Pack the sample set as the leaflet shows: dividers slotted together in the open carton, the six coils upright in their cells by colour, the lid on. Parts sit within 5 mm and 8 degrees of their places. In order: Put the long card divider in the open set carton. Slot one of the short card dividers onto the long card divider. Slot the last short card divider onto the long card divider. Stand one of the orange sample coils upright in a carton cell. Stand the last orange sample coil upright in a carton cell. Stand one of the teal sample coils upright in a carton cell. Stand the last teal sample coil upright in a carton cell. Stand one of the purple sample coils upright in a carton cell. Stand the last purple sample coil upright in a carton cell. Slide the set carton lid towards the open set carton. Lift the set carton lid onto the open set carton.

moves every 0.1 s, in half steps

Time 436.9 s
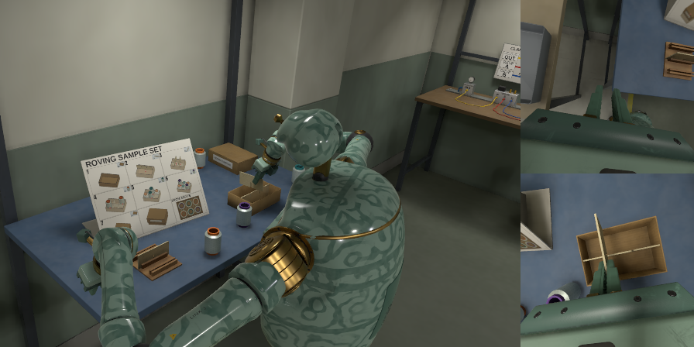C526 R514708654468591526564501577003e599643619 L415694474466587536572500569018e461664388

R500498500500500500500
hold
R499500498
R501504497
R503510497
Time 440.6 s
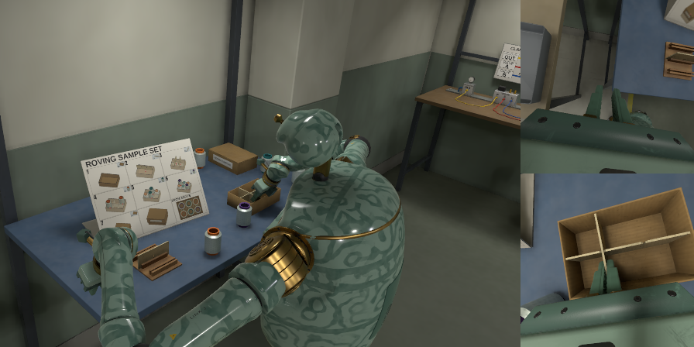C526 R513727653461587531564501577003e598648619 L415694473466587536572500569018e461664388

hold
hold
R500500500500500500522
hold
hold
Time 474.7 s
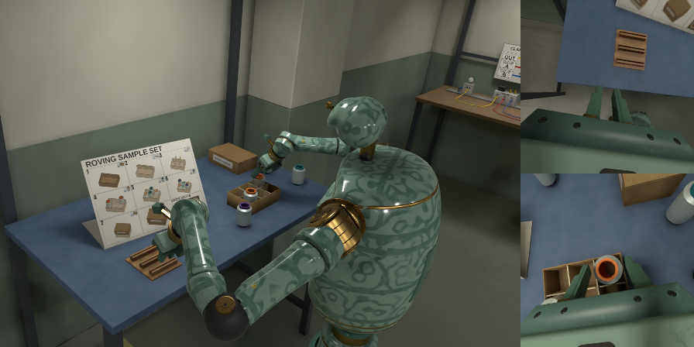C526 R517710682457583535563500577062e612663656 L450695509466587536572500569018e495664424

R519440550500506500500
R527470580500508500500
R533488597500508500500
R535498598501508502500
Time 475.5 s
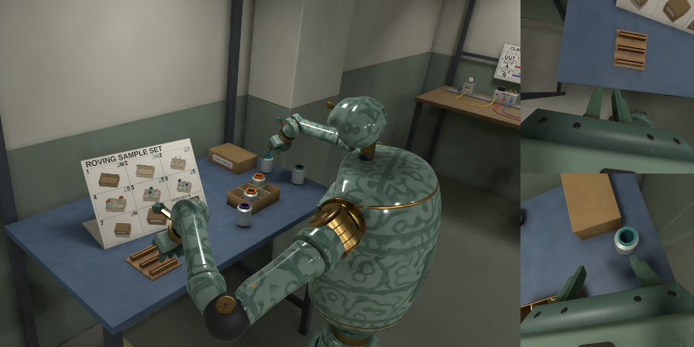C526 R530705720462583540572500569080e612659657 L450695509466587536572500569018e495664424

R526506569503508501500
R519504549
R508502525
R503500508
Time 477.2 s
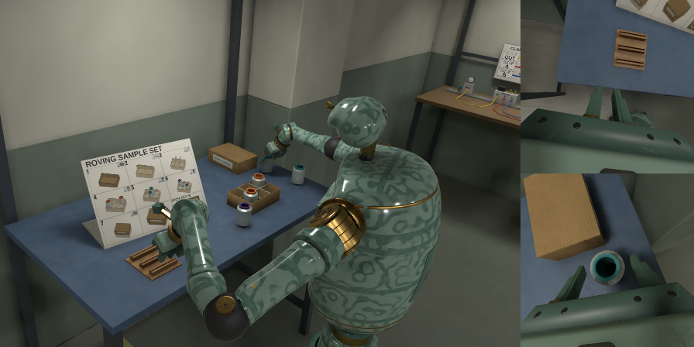C526 R528720737463583542575500566076e587664654 L450694509466587536572500569018e495664424

R500500500
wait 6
R502500499
hold
hold
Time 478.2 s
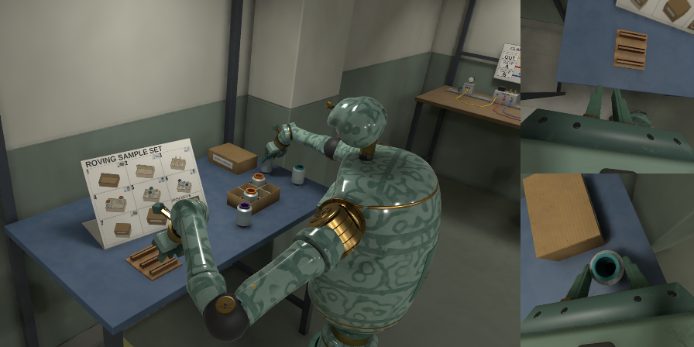C526 R528720737463583542575500566055e587664654 L450695509466587536572500569018e495664424

R502478499
R502452499
R502424499
R503408497500498500500
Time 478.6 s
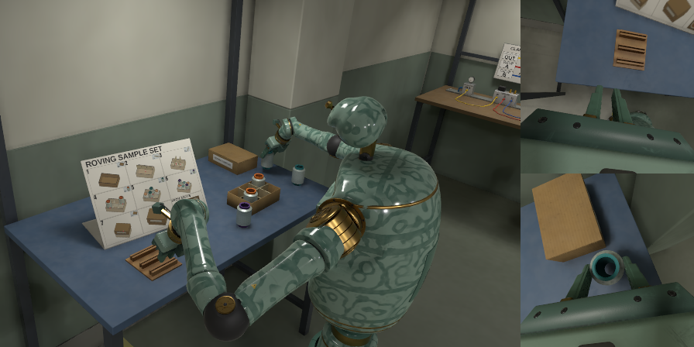C526 R528711737463583542575500566055e590661655 L450695509466587536572500569018e495664424

R498402482500492500500
R495412461501486502500
R492438433501476502500
R489466406498468501500
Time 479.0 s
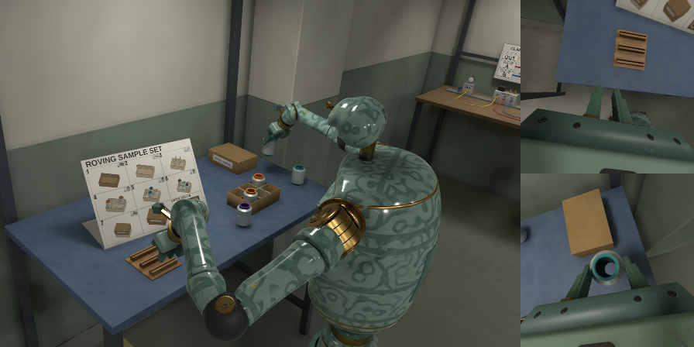C526 R527694729459583539568500573055e601655658 L450695509466587536572500569018e495664424

R487486393498464501500
R487494388498462501500
R487496388500460500500
R487498388500460500500
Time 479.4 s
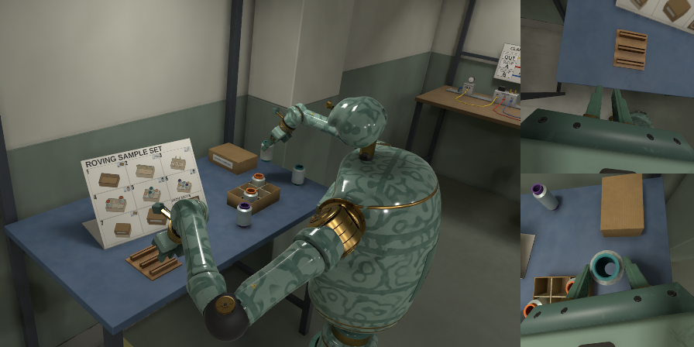C526 R524692706450583527547499588055e615654658 L450695509466587536572500569018e495664424

R487500388498460501500
R487500388498462501500
R487502388498462501500
R487506388499460498500
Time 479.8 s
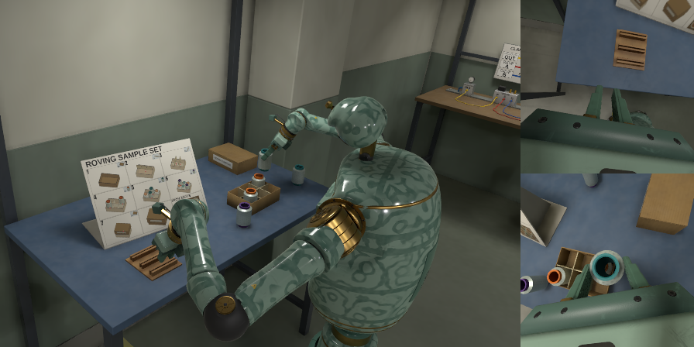C526 R521693683445583512521500598055e621653657 L450695509466587536572500569018e495664424

R489506392500460500500
R490508396498464501500
R493506416498472501500
R496506438498478501500
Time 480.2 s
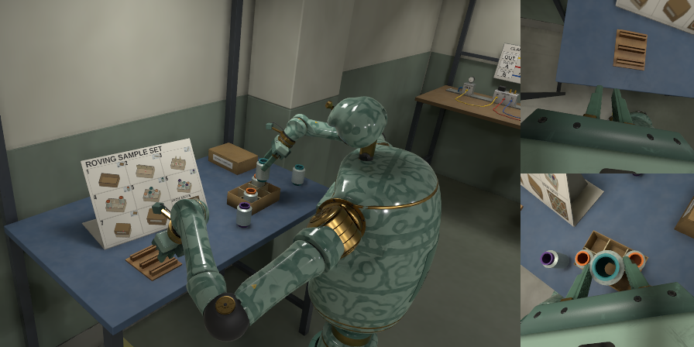C526 R519694662444583498496500600055e622653657 L450695509466587536572500569018e495664424

R497502467
R498500488500496500500
hold
hold
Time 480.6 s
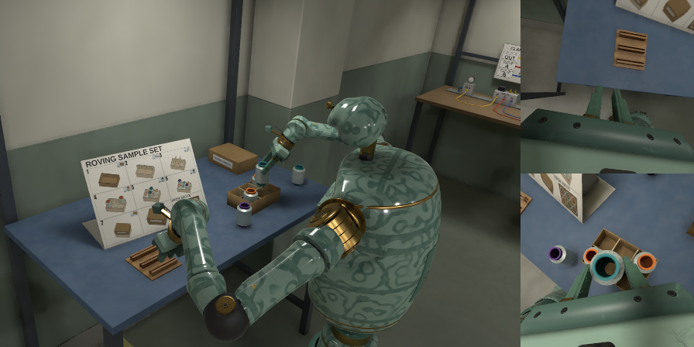C526 R518695658444583495491500600055e621654657 L450695509466587536572500569018e495664424

R502518499
R502542499500498500500
R500558500
R501564502
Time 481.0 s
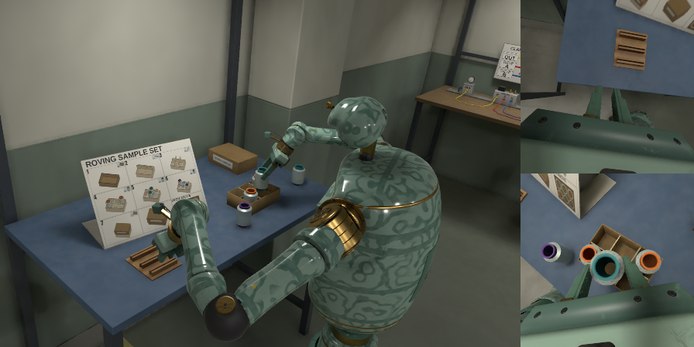C526 R518703658445583494490500599055e621656657 L450695509466587536572500569018e495664424

R500568500
R502566499
R502554499
R500538500501500502510
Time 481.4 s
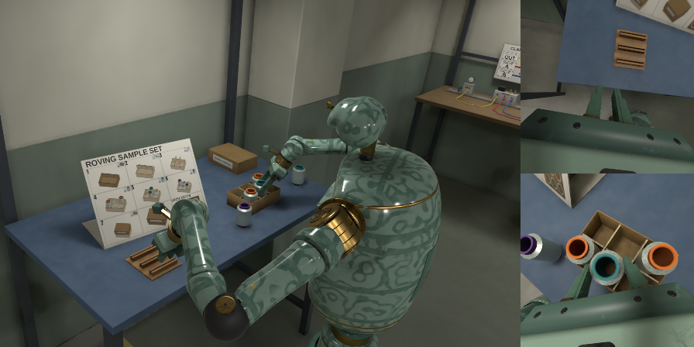C526 R519716658444583494490500599055e621660656 L450695509466587536572500569018e495664424

R500520500500500500507
hold
hold
hold
hold
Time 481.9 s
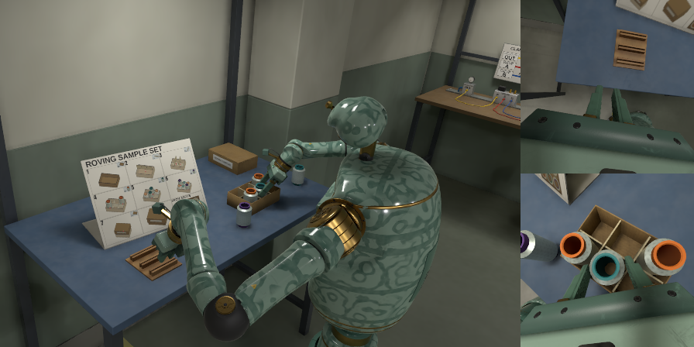C526 R518719658444583494490500599062e620662656 L450695509466587536572500569018e495664424

R502480499
R502458499
R508434504500502500500
R515422514500504500518
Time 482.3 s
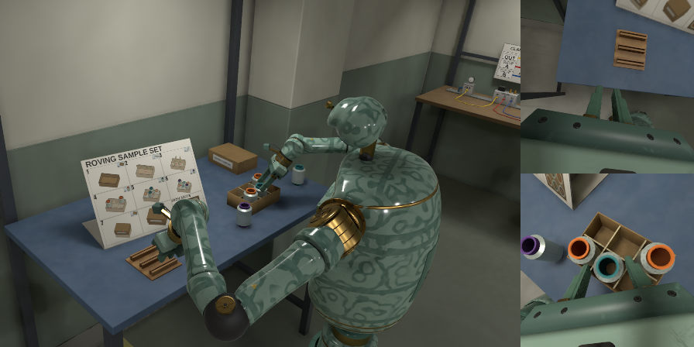C526 R519711658444583494490500600062e622658656 L450695509466587536572500569018e495664424

R538440538500510500500
R560468558499516498500
R571486571499520498500
R573494572499520498500
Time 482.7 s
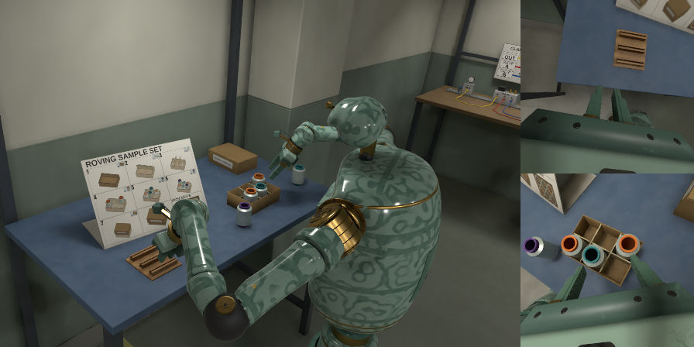C526 R530703669445583500501500600080e631648655 L450695509466587536572500569018e495664424

R573498572499520498500
R573500572499520498500
R574502574501520497500
R574504574501520497500
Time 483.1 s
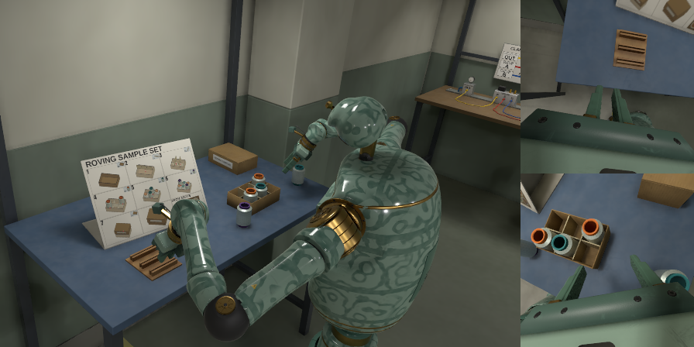C526 R546703685447584508516500599080e639638652 L450695509466587536572500569018e495664424

R573506572499520498500
R573508572499520498500
R573508570499520498500
R569508567499518498500
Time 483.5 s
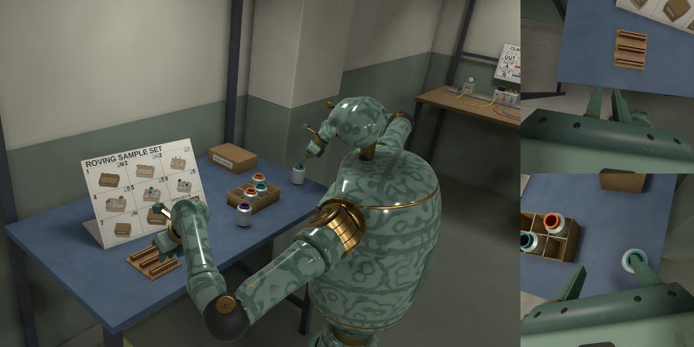C526 R561704700449585515530501595080e643632650 L450695509466587536572500569018e495664424

R553508552502514499500
R538506536502510499500
R521502518499506498500
R506500506
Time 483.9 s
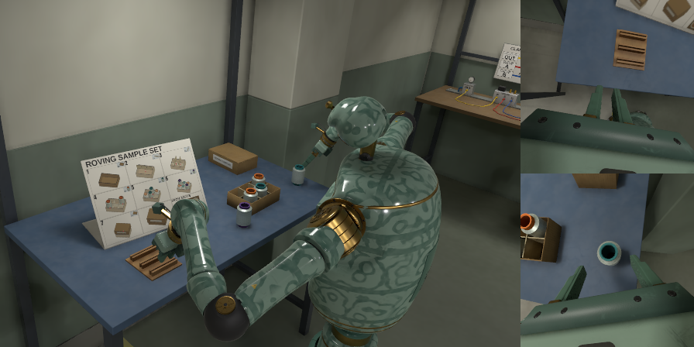C526 R570706709451585519538501593080e644632649 L450695509466587536572500569018e495664424

hold
hold
R493516504
R484534510503500501500
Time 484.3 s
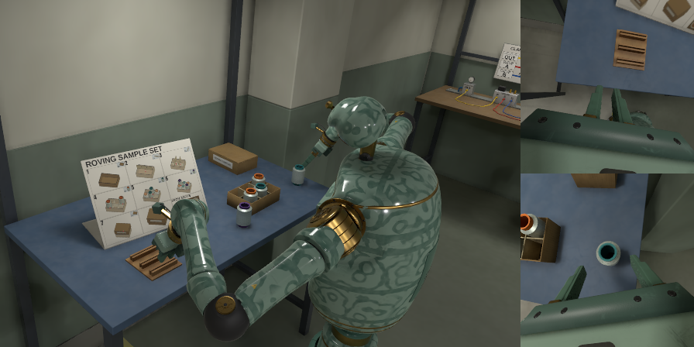C526 R570707709452585519538501593080e643633650 L450694509466587536572500569018e495664424

R475550513
R471552514
R472546512
R479536507
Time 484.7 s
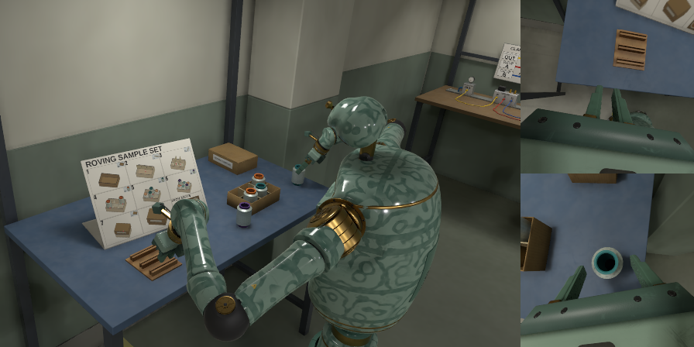C526 R564717712451585520538500593080e637642653 L450695509466587536572500569018e495664424

R489520504
hold
hold
R502498499500500500466
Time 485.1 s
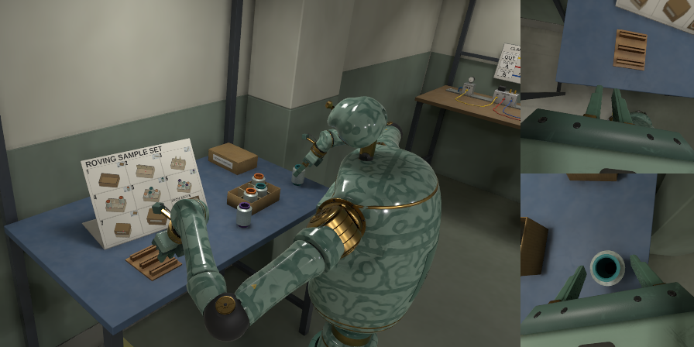C526 R562720713451585520538500593080e636645654 L450695509466587536572500569018e495664424

hold
hold
hold
hold
hold
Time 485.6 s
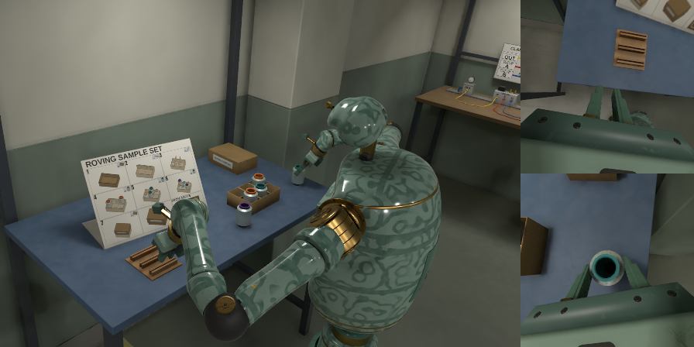C526 R562720713451585520538500593056e636645654 L450695509466587536572500569018e495664424

R500476500
R500450500
R499422498
R493406492500498500500
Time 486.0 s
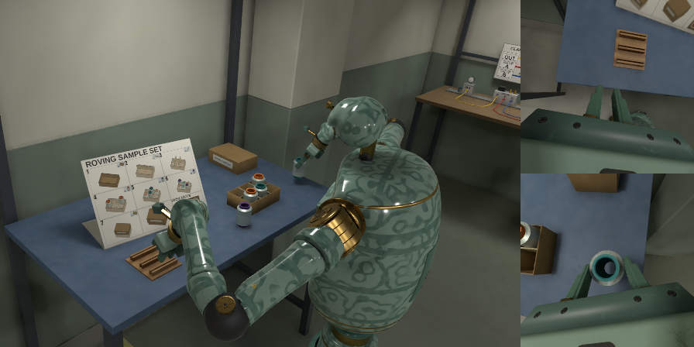C526 R562708712451585520538500593056e638641653 L450695509466587536572500569018e495664424

R481402481500496500500
R464410468500492500500
R441440450500484500500
R422470438500480500500
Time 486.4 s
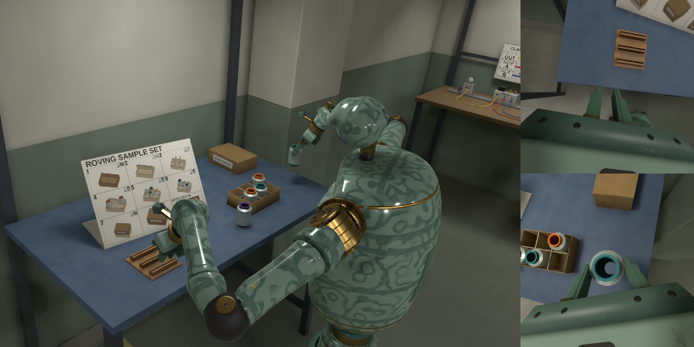C526 R553693704450585516530499595056e639638652 L450695509466587536572500569018e495664424

R413490430500478500500
R412494427498478501500
R414496428499478503500e452544514
R412498428501476502500e444536515
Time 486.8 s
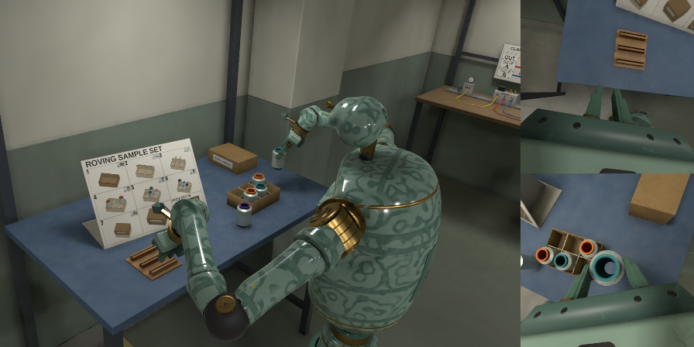C526 R534692689448585507514500599056e630647656 L450694509466587536572500569018e495664424

R412500428501476502500e437536513
R414502428500478500500
R417504429500480500500
R420506432500480500500
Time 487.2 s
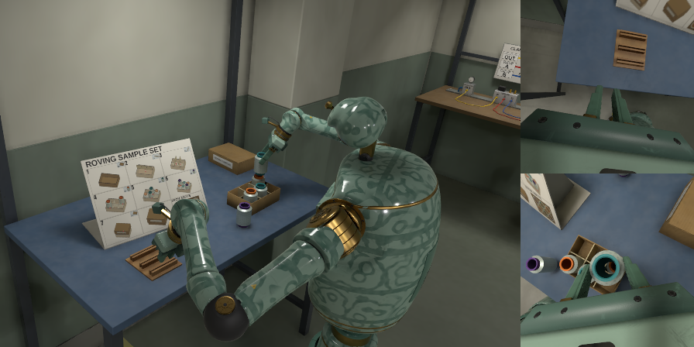C526 R515693674448585499498500600056e615655658 L450694509466587536572500569018e495664424

R435506446499482503500
R455504460499488503500
R479502482500494500500
R496498493
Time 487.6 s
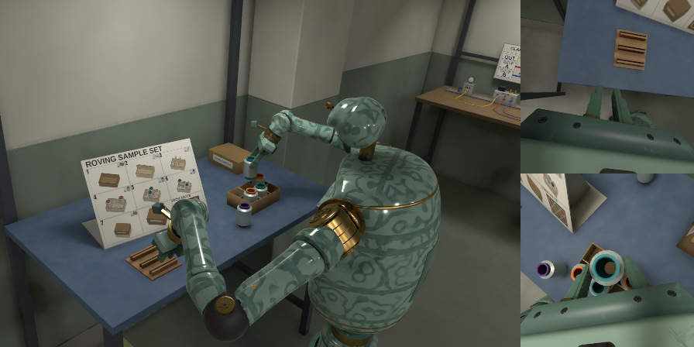C526 R507694668448585495490500599056e606659658 L450695509466587536572500569018e495664424

hold
hold
R499516498
R497534499500502500500
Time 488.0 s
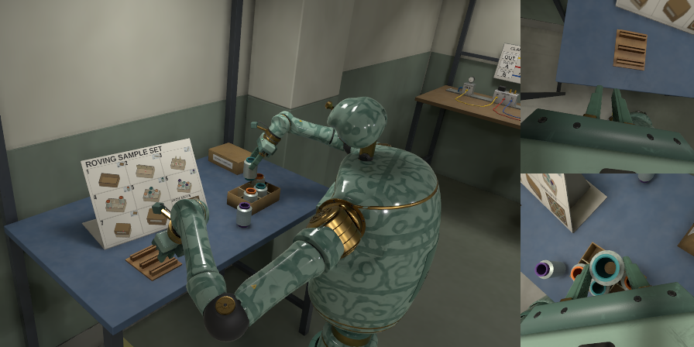C526 R507697667448585495490500599056e606659658 L450695509466587536572500569018e495664424

R497550499
R497556499
R499558498
R502558499
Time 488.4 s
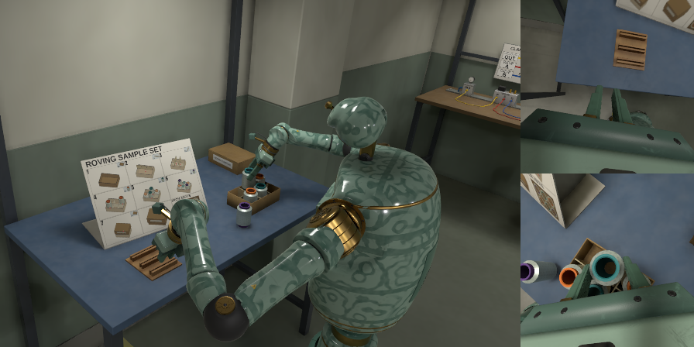C526 R506707667448585495491500600056e606664656 L450695509466587536572500569018e495664424

R502558499
R502556499
R500546500
R502532499500500500510
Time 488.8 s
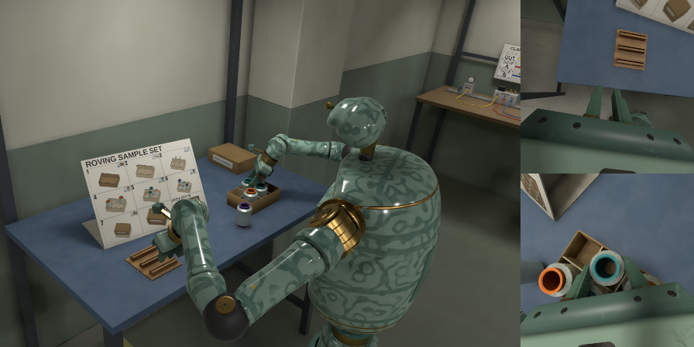C526 R506719667447585495491500600056e605668655 L450694509466587536572500569018e495664424

R502516499500500500506
hold
hold
hold
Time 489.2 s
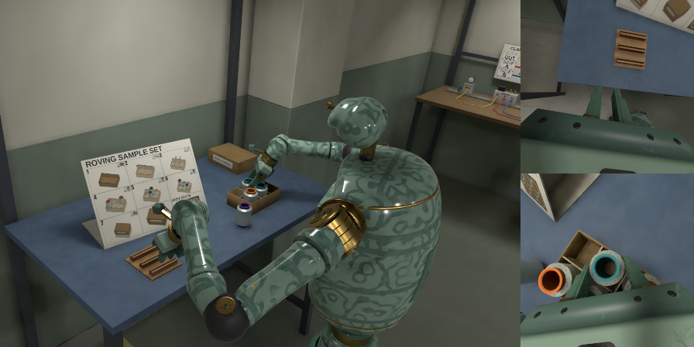C526 R506720667447585495491500600062e606668655 L450695509466587536572500569018e495664424

hold
hold
hold
R502488499
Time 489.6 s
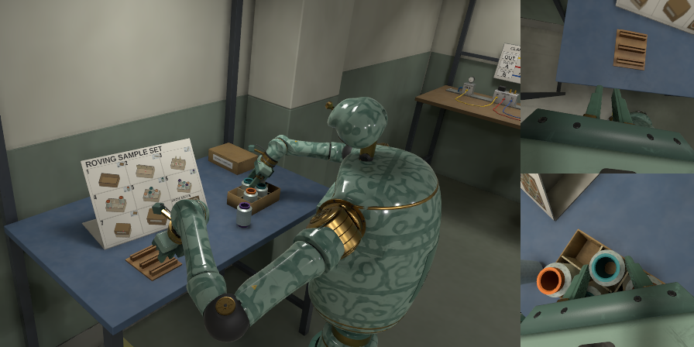C526 R506720667447585495491500600062e606669655 L450695509466587536572500569018e495664424

R501462497
R502430487500498500500
R505418466500492500518
R507440432501482497500
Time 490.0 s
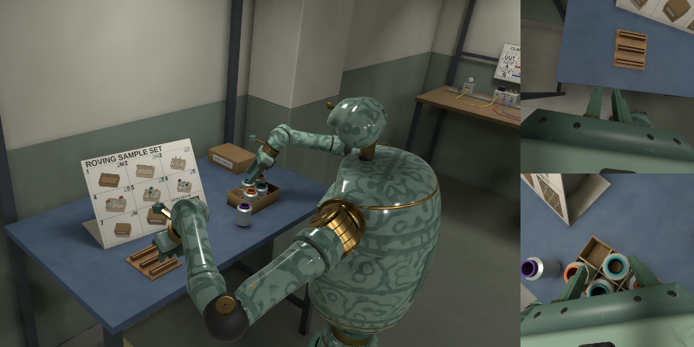C526 R507706662448585493487500599080e607664656 L450694509466587536572500569018e495664424

R508472404501472496500
R509492389501468496500
R511498384501468497500
R512500386499468498500
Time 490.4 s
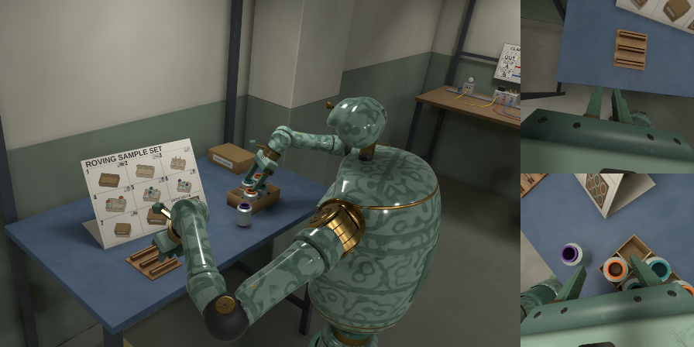C526 R508704639453586483465499594080e606663657 L450695509466587536572500569018e495664424

R512504392499470496500
R508504413501476496500
R507504439499482498500
R504502467
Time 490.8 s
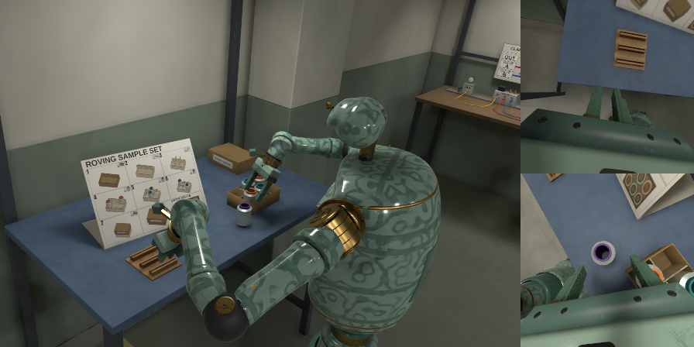C526 R510705623457587476451500587080e603665656 L450695509466587536572500569018e495664424

R502502489500496500500
hold
hold
R494516494
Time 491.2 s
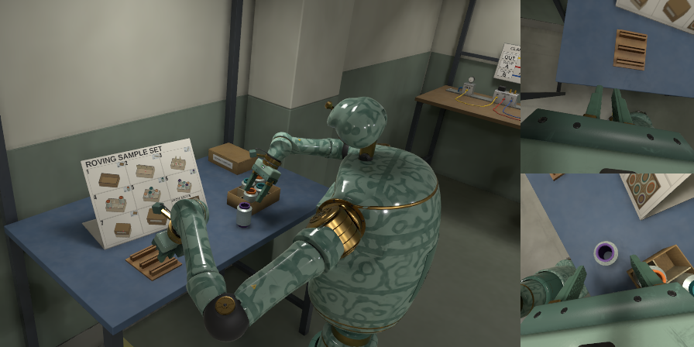C526 R510706622458587476450499587080e602665656 L450695509466587536572500569018e495664424

R485534486497500499500
R480548484
R477552482
R478546486
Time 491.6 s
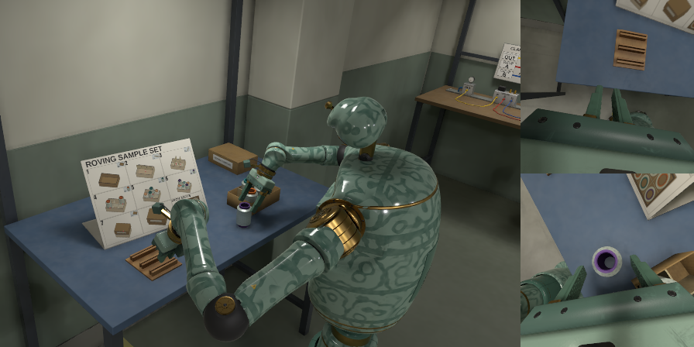C526 R505716618458587475450501586080e598670654 L450695509466587536572500569018e495664424

R483536489
R490520495
hold
hold
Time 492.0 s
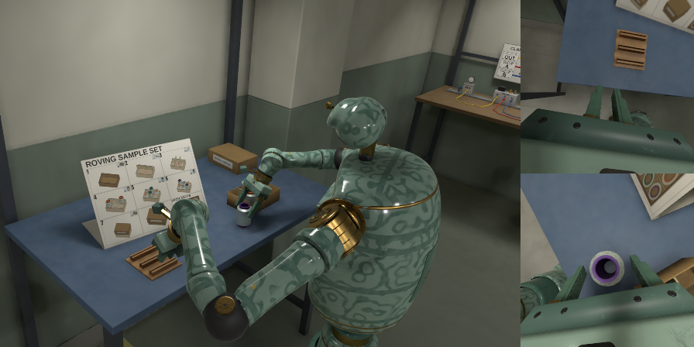C526 R503720617458587475450501587080e595673652 L450695509466587536572500569018e495664424

R502498499500500500466
hold
hold
R500500500
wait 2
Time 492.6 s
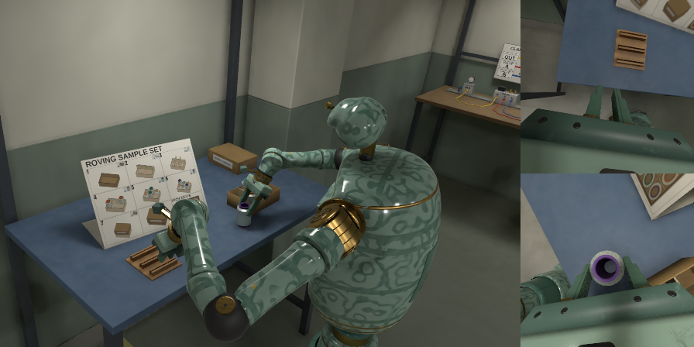C526 R503720617458587475450501587055e595673652 L450695509466587536572500569018e495664424

R500482500
R502460499
R502434499
R502418499
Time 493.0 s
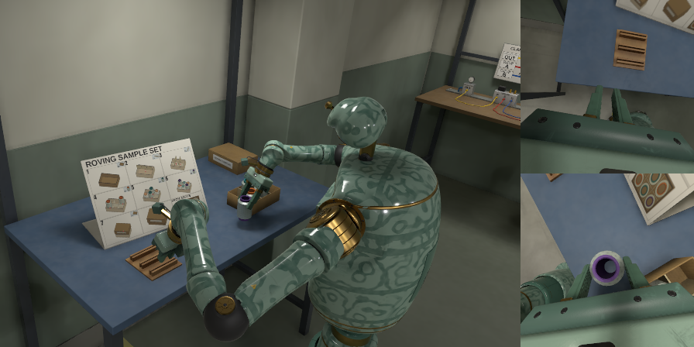C526 R503710617458587475450501587055e595670653 L450695509466587536572500569018e495664424

R499410504500502500500
R499412509500506500500
R501432527500516500500
R501458546500526500500
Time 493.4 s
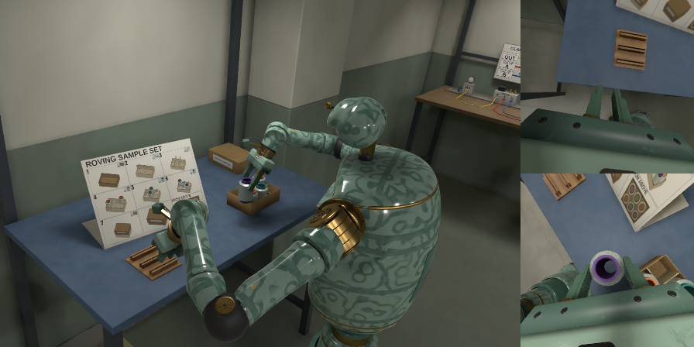C526 R503694622456587479457501590055e594663656 L450695509466587536572500569018e495664424

R499480559500530500500
R498490564500532500500
R499494559501532502500
R502498554503530501500
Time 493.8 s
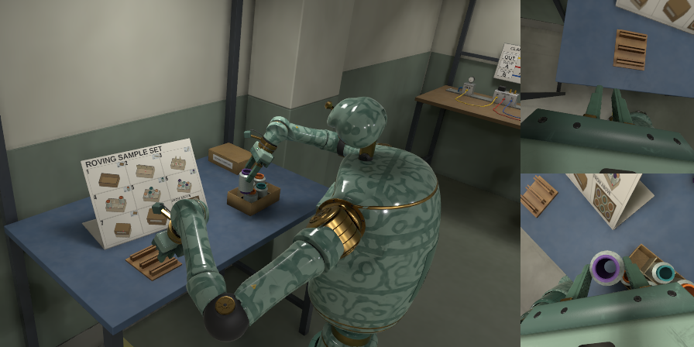C526 R503692635452587489480501598055e597661657 L450695509466587536572500569018e495664424

R502500544500524500500
R502500531500518500500
R501498516
hold
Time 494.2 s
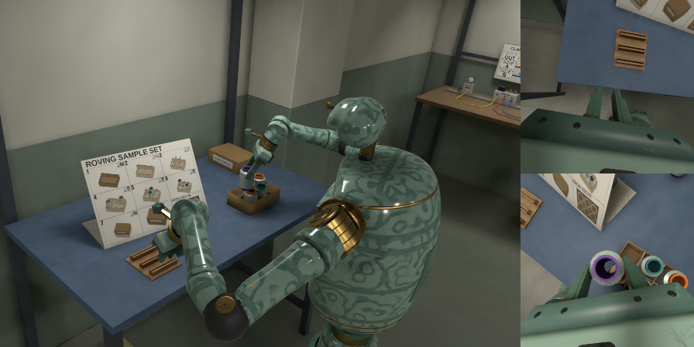C526 R503693640452587495490501599055e599660657 L450695509466587536572500569018e495664424

hold
hold
R493502517
R483504537
R476508555
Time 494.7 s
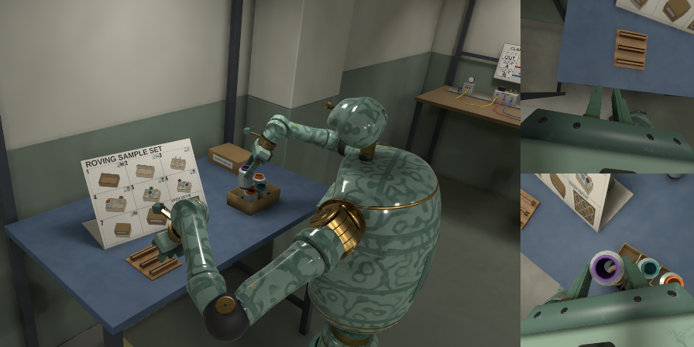C526 R502693643452587495490500599055e598660657 L450695509466587536572500569018e495664424

R474512560
R479528549
R486546534
R495560516
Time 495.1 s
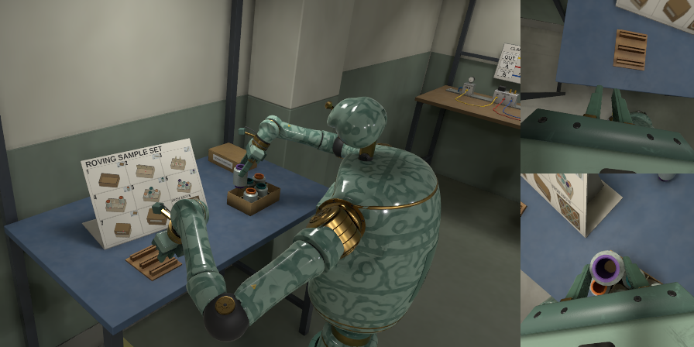C526 R497700655452588494490501599055e595662656 L450695509466587536572500569018e495664424

R499566504
R502568499
R502564499
R502552499
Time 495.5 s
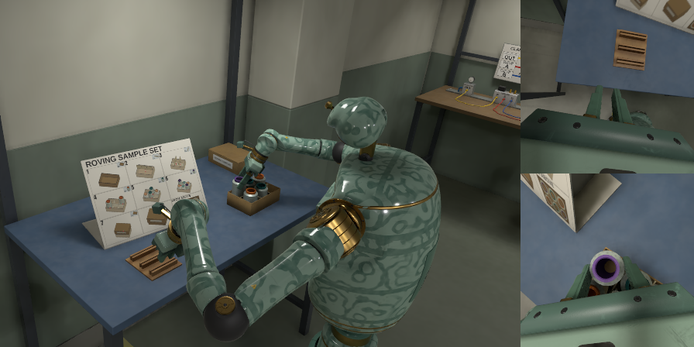C526 R497714656452587495490501599055e595668654 L450695509466587536572500569018e495664424

R500536500500500500510
R500518500500500500507
hold
hold
